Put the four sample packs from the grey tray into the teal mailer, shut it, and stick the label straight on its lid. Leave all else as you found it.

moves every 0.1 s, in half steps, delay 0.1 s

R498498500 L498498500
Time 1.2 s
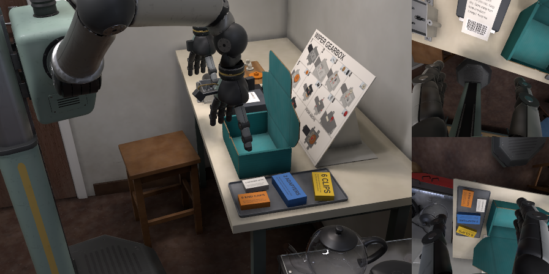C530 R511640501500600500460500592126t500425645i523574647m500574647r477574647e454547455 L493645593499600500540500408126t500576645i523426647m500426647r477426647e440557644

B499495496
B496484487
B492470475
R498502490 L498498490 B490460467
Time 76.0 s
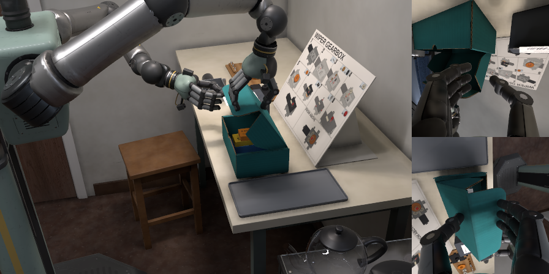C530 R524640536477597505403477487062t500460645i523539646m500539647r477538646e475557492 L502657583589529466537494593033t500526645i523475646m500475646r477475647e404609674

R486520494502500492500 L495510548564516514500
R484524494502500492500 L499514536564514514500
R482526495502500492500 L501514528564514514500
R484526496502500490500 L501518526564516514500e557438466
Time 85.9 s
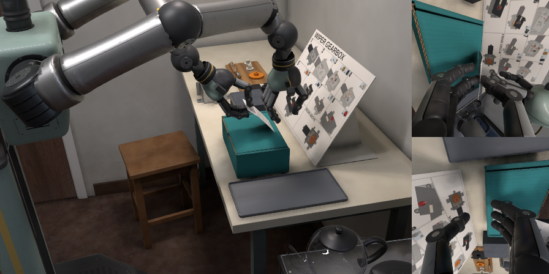C530 R549652544507599510401508487039t500471645i523528647m500528647r477528647e481570495 L522651549570571510570429509000t500507643i523482646m500494645r477482647e448568605

R483534528492500498500 L472544501
R481532531492500498500 L478542499
R485522522 L484536498500502500500
R488516514498500500500 L490528500
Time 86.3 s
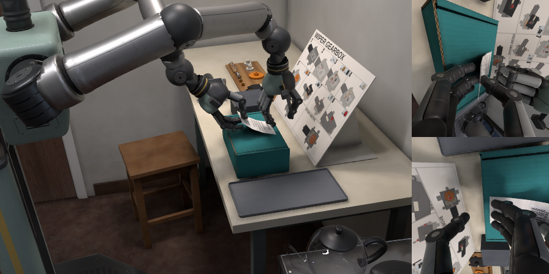C530 R547659550508600504401509487040t500470645i523528647m500528647r477528647e481573502 L517661549570571509570429509000t500507643i523482646m500494645r477482647e450572604

R490514506 L494518500
R488518502
R490520498
R494518498 Lt500498500m500499501r500499500
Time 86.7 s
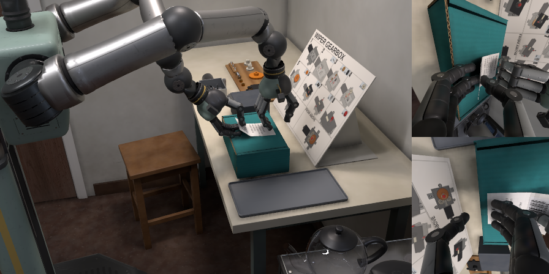C530 R545663552508600503401508487040t500470645i523528647m500528647r477528647e481575503 L516665549570571509570429508000t500507643i523482646m500494645r477483647e450575604

R496518500 Lt500497501m500499502
R498520500 Lt500496501m500499502
R498518500m500501500 Lt500494500
R500518500 Lm500503499
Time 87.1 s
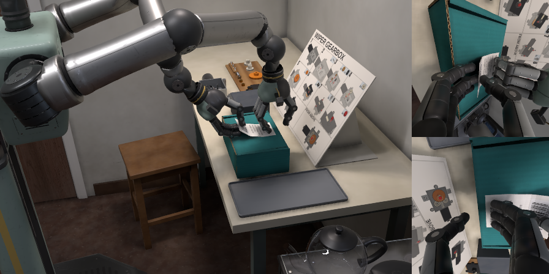C530 R544665552508600503401508487039t500470645i523527646m500527646r477528646e482576503 L516665549570571509570429508000t500507644i523482646m500492647r477482647e451575604

Rm500502501 Lt500497499m500506497
R500518500500500498500i500502502m500503501
Ri500502502r500501501
Ri500503502m500503502
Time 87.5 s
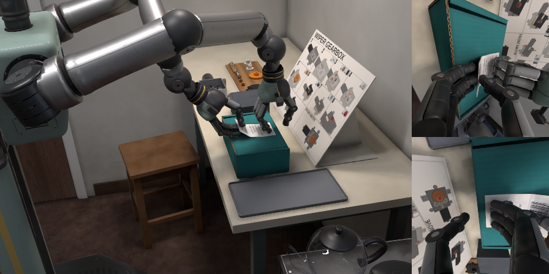C530 R544666552507600503401508487039t500470645i523527645m500527646r477528646e481577503 L516665549570571509570429508000t500505645i523482646m500491647r477482647e451575604

L502498502
L502498504
Ri500503503m500504502r500501501
Ri500504503
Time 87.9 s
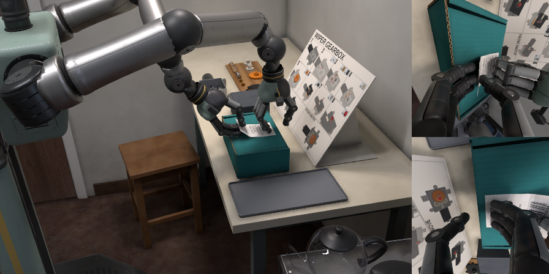C530 R544666552507600503401508487039t500470645i523527646m500527646r477528646e481577504 L516665549570571509570429508000t500506645i523482646m500491647r477482647e451575604

hold
hold
Rm500505501 Lt500513500m500505497
Rm500505502 Lt500510498m500507496
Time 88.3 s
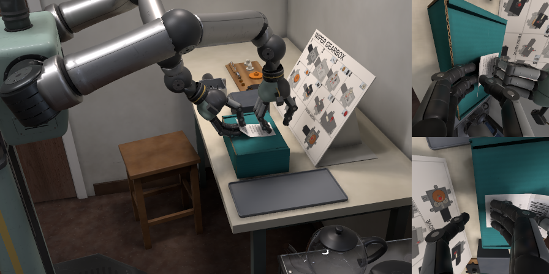C530 R544665552507600502401508487039t500470645i523527646m500527646r477528647e481577504 L516665549570571509570429508000t500506645i523482646m500491647r477482647e451575604

Ri500505503r500502501 Lt500509497m500507496
Lt500512499m500505497
Ri500505502m500506501 L500500502t500516501m500501499
R498520500 Lt500514503m500497502
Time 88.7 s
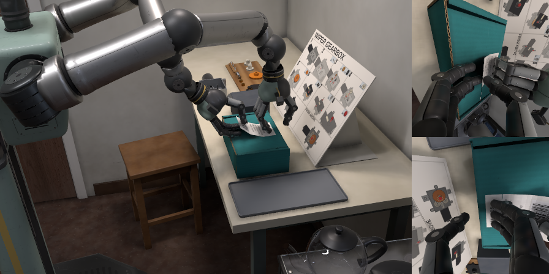C530 R544665552507600502401508487039t500470645i523527647m500527647r477528647e481577504 L516665549570571509570429508000t500514643i523482646m500497643r477482647e451575604

Ri500505502 Lt500509502m500493504
Lt500504502m500492504
Ri500505502 Lt500501501m500491504
Rr500501500 Lm500493503
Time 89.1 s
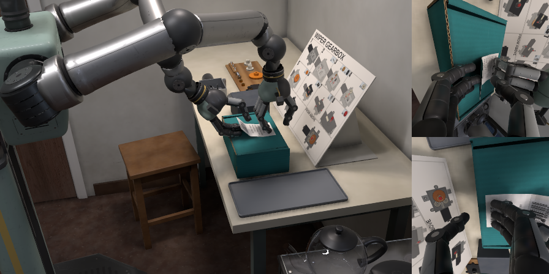C530 R545665552507600502401508487041t500470645i523527647m500528647r477528647e481577504 L516665549570571509570429508017t500528645i523482646m500493646r477482647e451575604

Ri500506502 Lm500497502
Lm500502500
Lm500508497
L498500500m500512495
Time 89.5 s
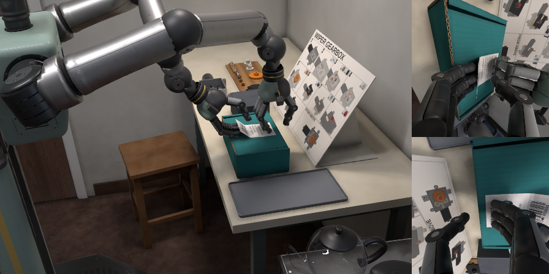C530 R545665552508600502401508487041t500470645i523527646m500528647r477528647e481577504 L516665549570571509570429508022t500529646i523482646m500489648r477482647e450575604

L492500500m500512494
L490498498m500511494
L490496498m500508495
L488496498m500506496
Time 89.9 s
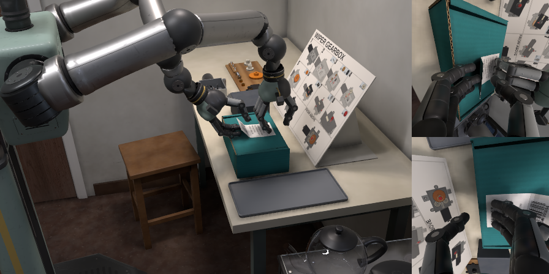C530 R545665552507600502401508487041t500470645i523528646m500529647r477529647e481577504 L516665549570571509570429508017t500529646i523482646m500494646r477483646e451575604

L488494498m500505497e498492496
Rm500503501r500499500 L488494498i500499501m500503497r500497501
L488496498m500502497
L488496498m500501498
